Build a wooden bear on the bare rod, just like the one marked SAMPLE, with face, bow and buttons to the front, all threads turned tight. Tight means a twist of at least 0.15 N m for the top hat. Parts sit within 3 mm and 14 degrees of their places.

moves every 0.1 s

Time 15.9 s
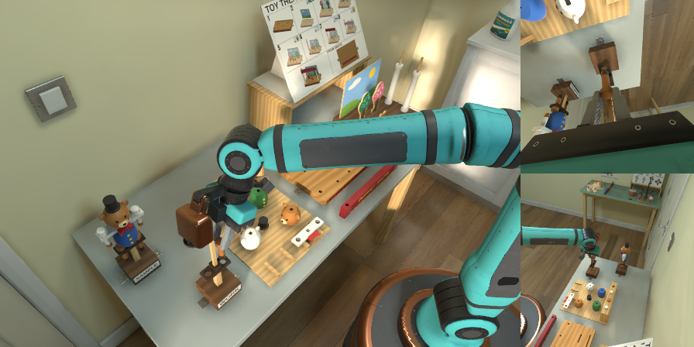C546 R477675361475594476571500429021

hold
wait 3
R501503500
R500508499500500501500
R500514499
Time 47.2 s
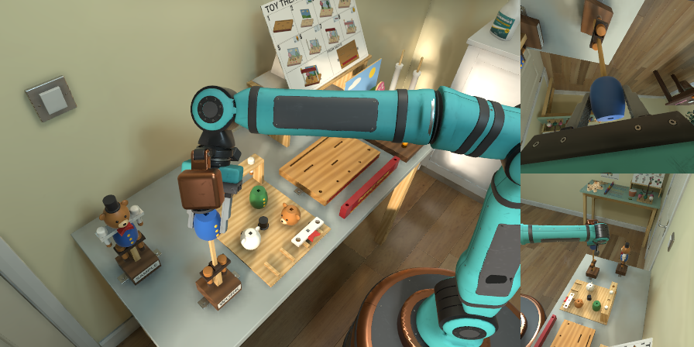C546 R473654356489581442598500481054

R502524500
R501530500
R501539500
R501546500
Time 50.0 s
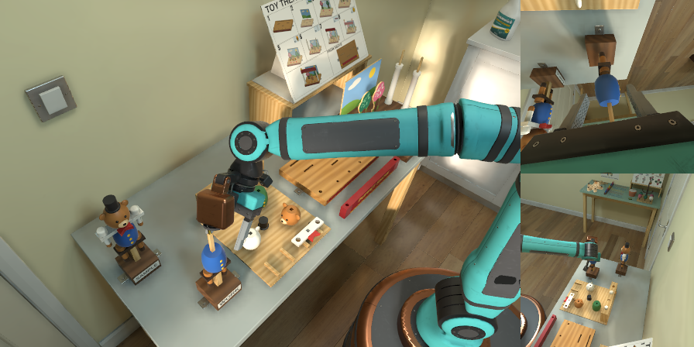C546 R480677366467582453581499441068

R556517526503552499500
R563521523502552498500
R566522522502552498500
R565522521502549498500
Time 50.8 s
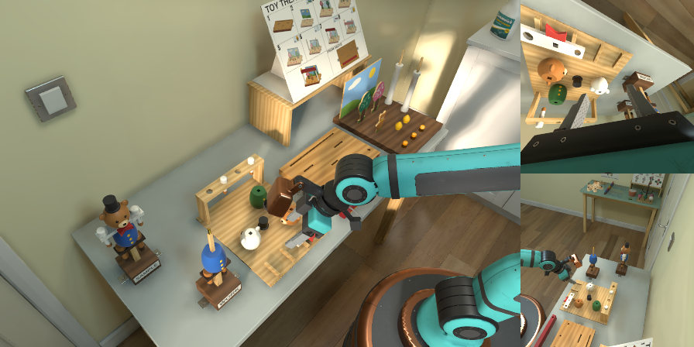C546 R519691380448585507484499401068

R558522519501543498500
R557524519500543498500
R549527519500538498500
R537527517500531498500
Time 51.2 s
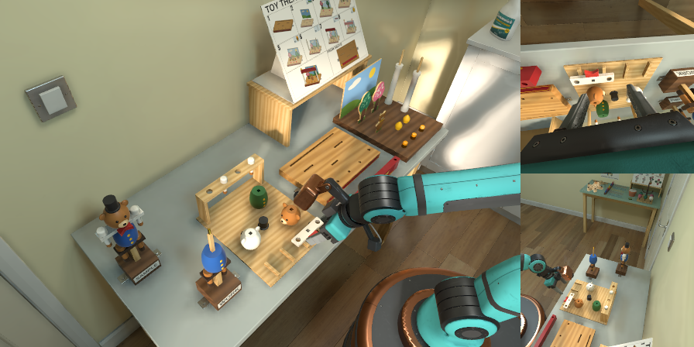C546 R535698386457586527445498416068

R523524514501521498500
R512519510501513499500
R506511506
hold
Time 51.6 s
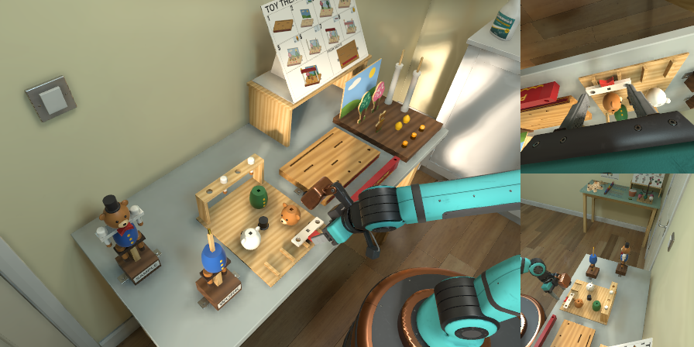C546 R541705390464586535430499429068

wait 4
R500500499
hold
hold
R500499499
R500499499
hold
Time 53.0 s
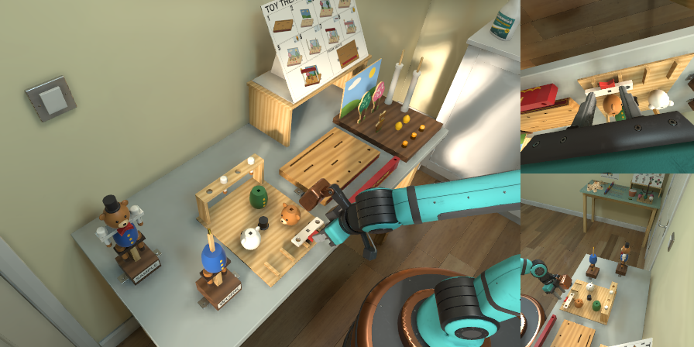C546 R539709391464587535430500429042

R490525510
R491522508
R494516506
R497509503
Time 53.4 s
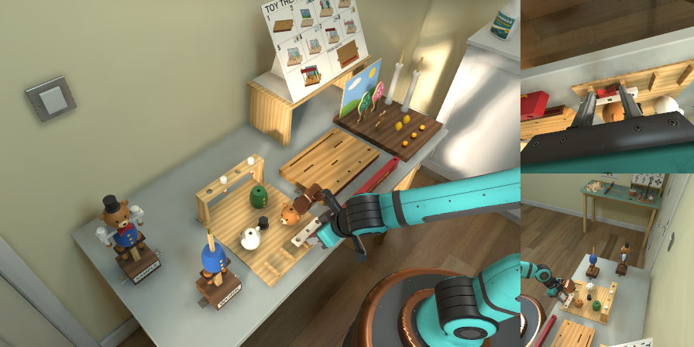C546 R536716394464587535430500429042

hold
R500500500
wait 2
R500499500500500500460
R501499500500500500460
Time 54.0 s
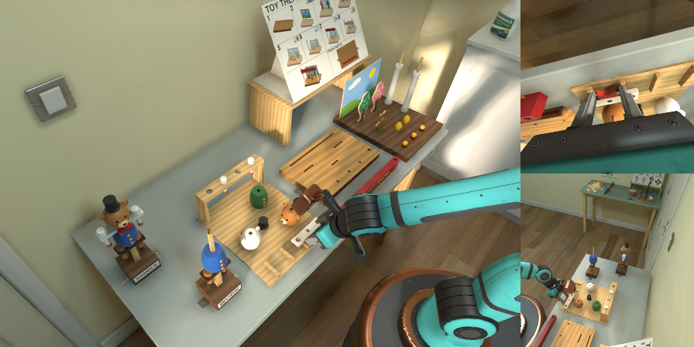C546 R536716394464586535430500429037

R501499500500500500463
R501499499
hold
hold
R500488499
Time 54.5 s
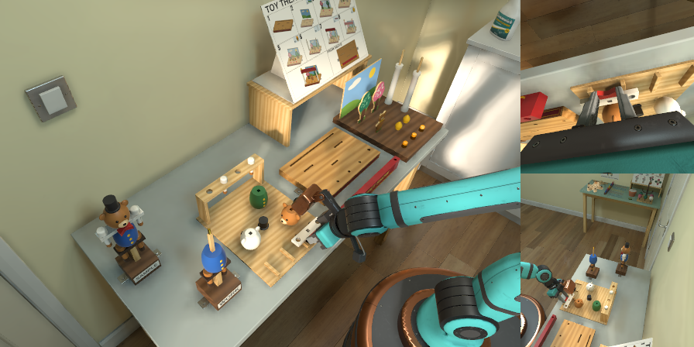C546 R536716394464587535430500429031

R499475497
R491454492
R482439485
R469431478501501500500
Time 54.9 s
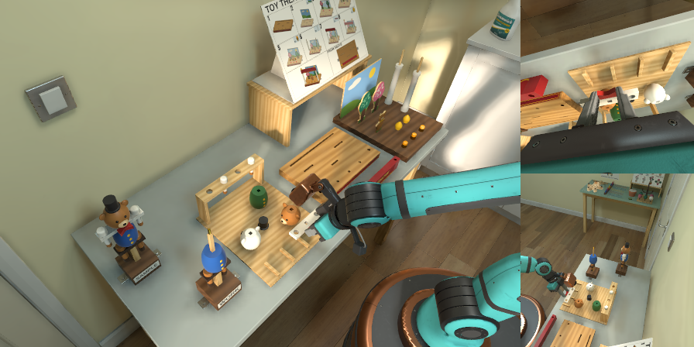C546 R533702391464586535430500429031

R460430472501501501500
R454431469
R451433468500501501500
R451433468501501501500
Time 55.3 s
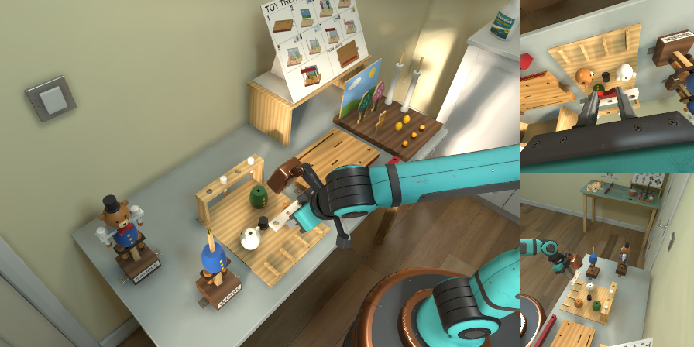C546 R520682383464586536429500430031

R450434467
R450435467501501501500
R447437465
R443447462
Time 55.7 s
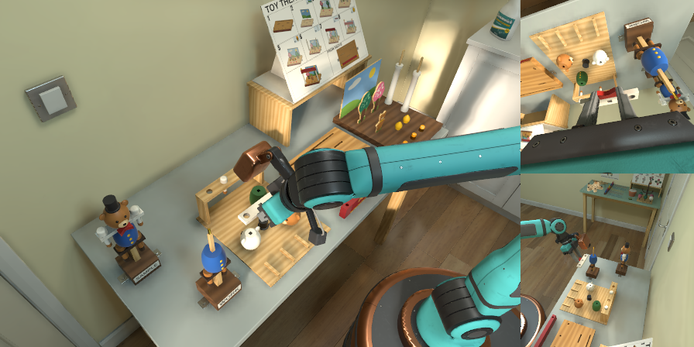C546 R501658371464585538428500431031

R440458459
R442477459499499500500
R448493463498498499500
R461504471
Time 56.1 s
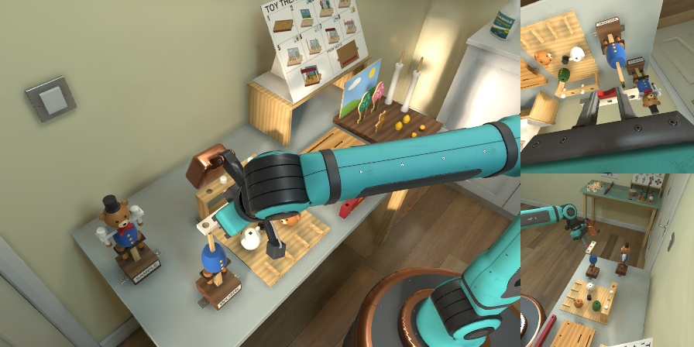C546 R484651359464586537429500430031

R474507481
R488504490499499500500
R496501496
hold
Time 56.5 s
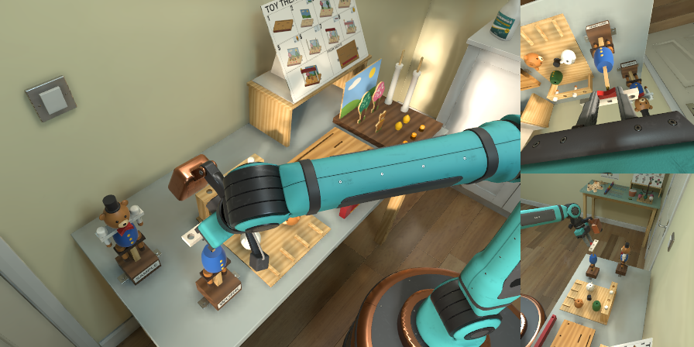C546 R477653354465587535429500429031

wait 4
R502498500
hold
hold
hold
R502499500
hold
hold
hold
R502503500
R502508500
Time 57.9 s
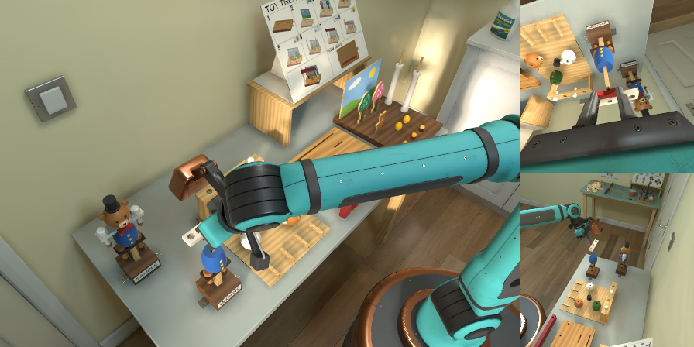C546 R477653354465587535430500429031

R502514500
R502516500
R502518500
R501519500
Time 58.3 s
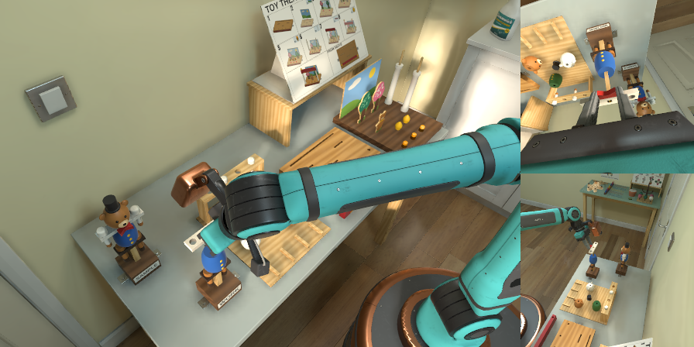C546 R477658354465587535430500429031

R501527500
R501533500
R501533499
R502528499
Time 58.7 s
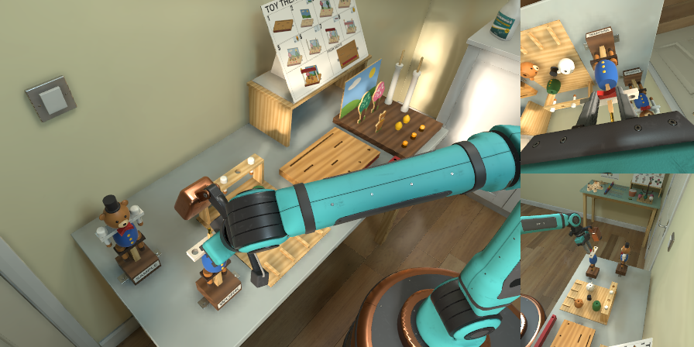C546 R477668354465587535430500429031

R502520499
R502513500
R501507500
hold
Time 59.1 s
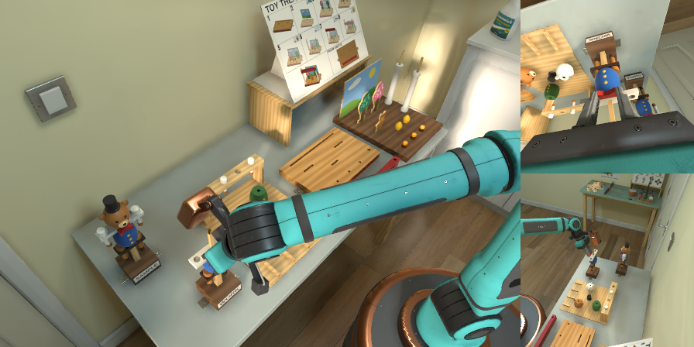C546 R477674354464587535430500429031

hold
R501500500500500500513
hold
hold
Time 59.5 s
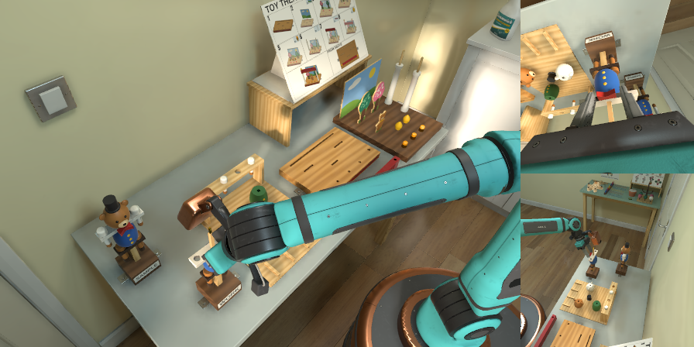C546 R477675354464587535430500429044

hold
hold
hold
R508490498500499500500
R515483499500497500500
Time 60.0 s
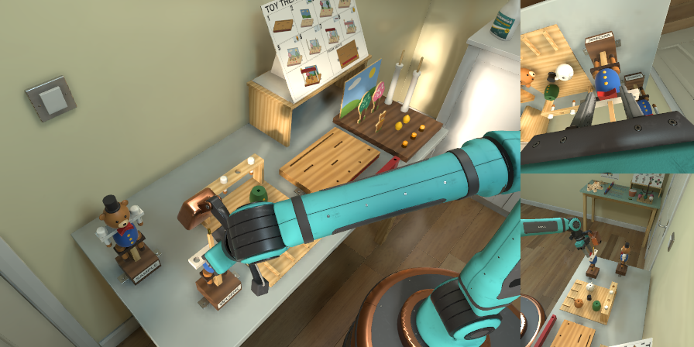C546 R477675354464587535430500429044

R527476511500494500500
R534477528499490500500
R530485551499488499500
R520494568500487500500
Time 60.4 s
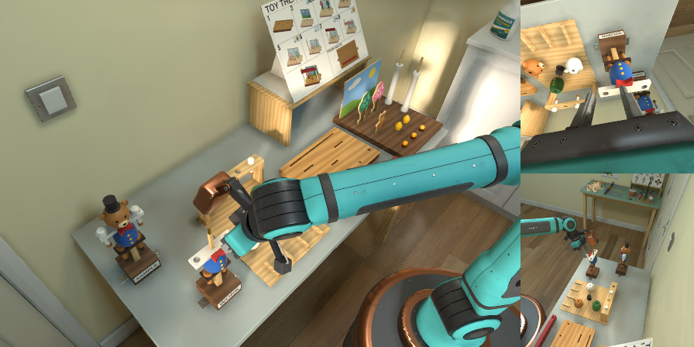C546 R487668361462587531437499423044

R506503579500487500500
R497509583501488500500
R491513583501489501500
R487517582501489501500
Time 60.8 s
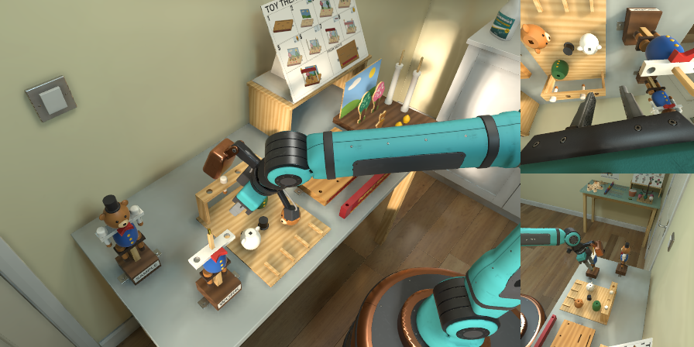C546 R487670387458587525449500414044

R485520581501490501500
R484523579501490501500
R483525569501492501500
R484526557501493501500
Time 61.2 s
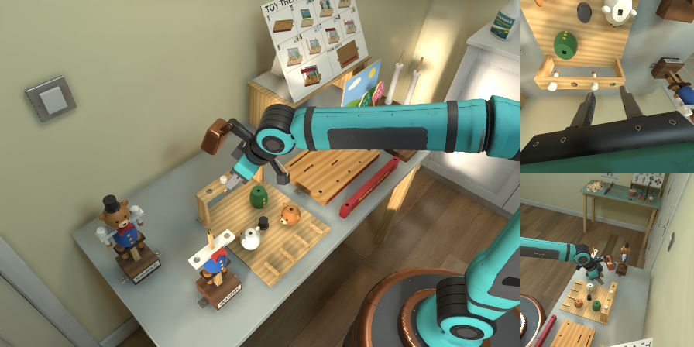C546 R481677413455587520459499409044

R486522539
R490517524
R495509512501499500500
hold
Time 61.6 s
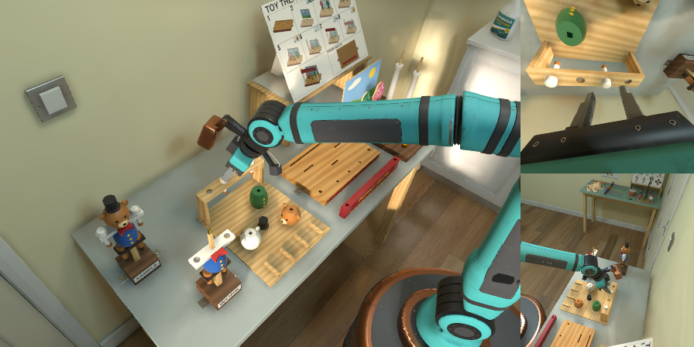C546 R477684424454587519462500407044

hold
hold
R497505501500500500493
R493512502
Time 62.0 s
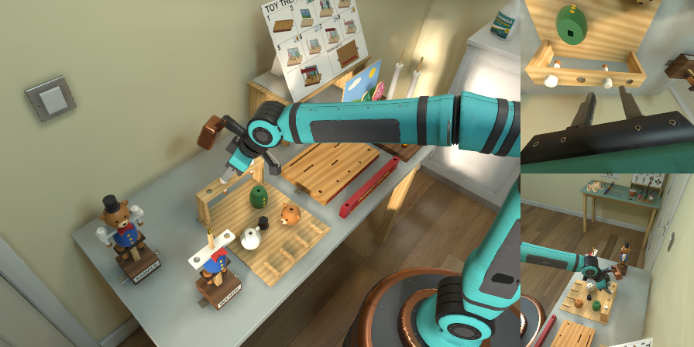C546 R477685424454587519463500407037

R489518504
R489519504
R491516504
R494511502
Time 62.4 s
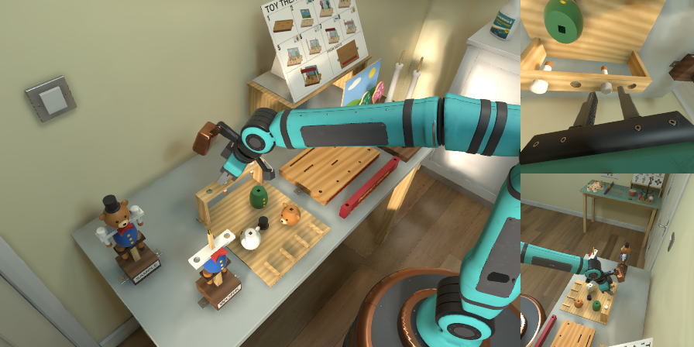C546 R473691426454587519463500407037

R497507501
hold
R501500500
hold
hold
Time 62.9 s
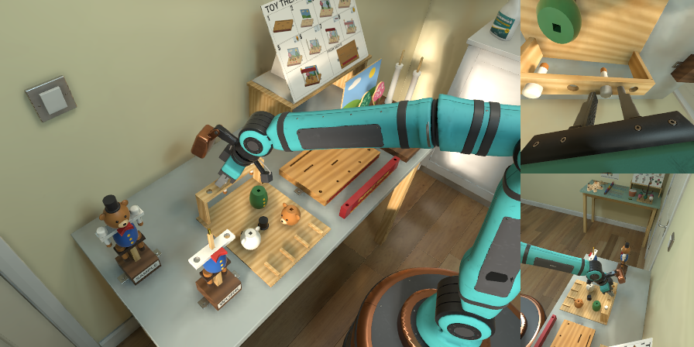C546 R472693426454587519463500407037

R501498500500500501463
hold
hold
hold
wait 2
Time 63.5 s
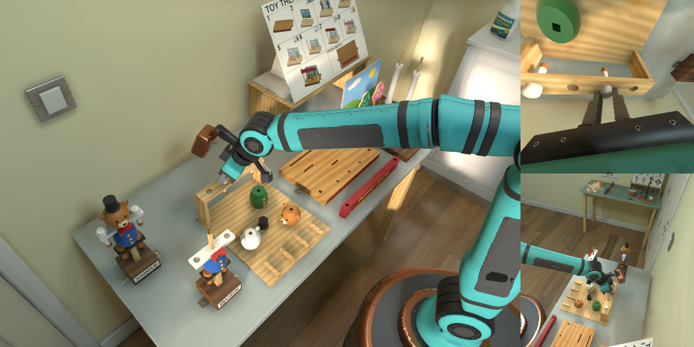C546 R472693426453586519463500407019

R502489500
R502478500
R502466500
R501460500
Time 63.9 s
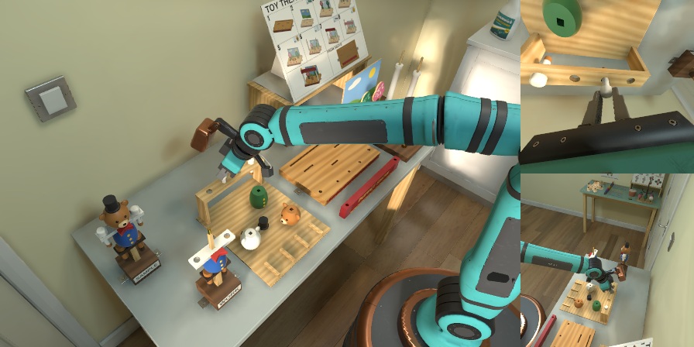C546 R472686426453586519463500407019

R501460499
R501461496
R502460483500497500500
R503456467500494500500
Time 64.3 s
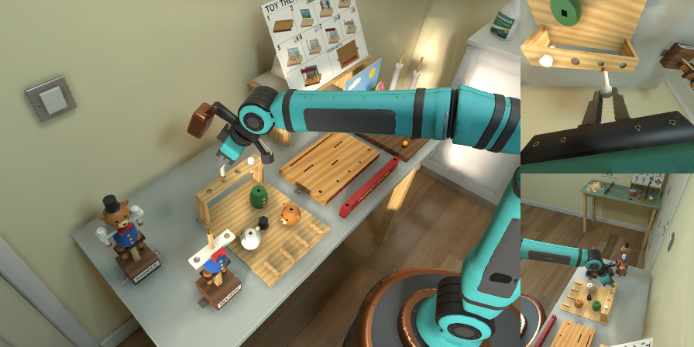C546 R472674423453586518464500407019

R505458446500490500500
R506462432500487500500
R508469422499486500500
R509474418499485500500
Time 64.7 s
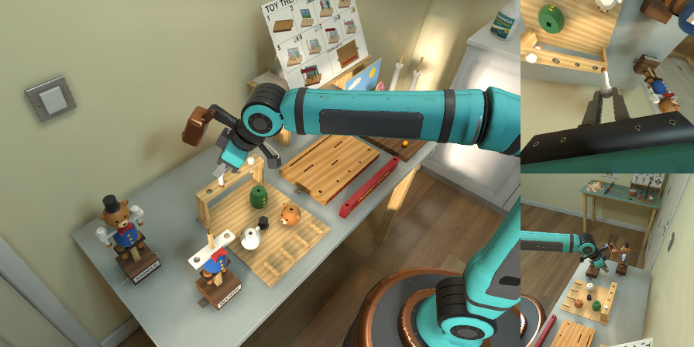C546 R474662402451586512477501403019

R512478417499484500500
R513481418499484500500
R513486427499486500500
R512491437499488500500
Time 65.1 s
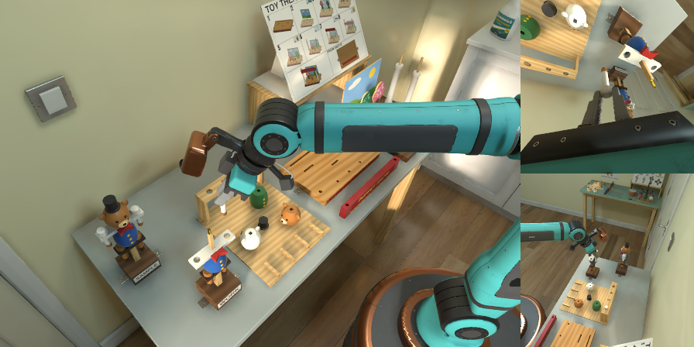C546 R478656376450586504494501400019

R510496454499491500500
R507499469
R504500483499497500500
hold
